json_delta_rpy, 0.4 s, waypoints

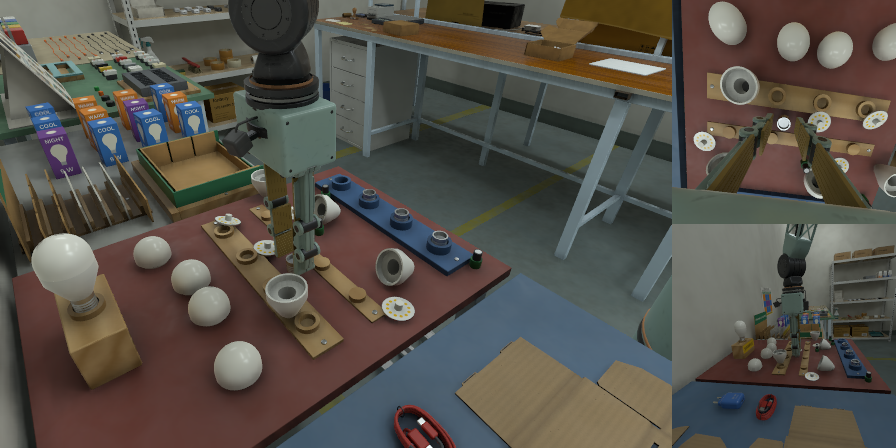R 561 -521 44, 0 0 -100, 0 -100 0, 44. Base. Camera 813 -87 436, -51 -65 -57, -79 61 0

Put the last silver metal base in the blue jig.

{"arm": {"position": {"x": 0.0, "y": 0.0, "z": -2.0}, "rotation": {"roll": 0.3, "pitch": 0.1, "yaw": -0.1}, "grip": 0.12}, "base": {"forward": 0.0, "left": 0.1, "turn_left": 0.0}}
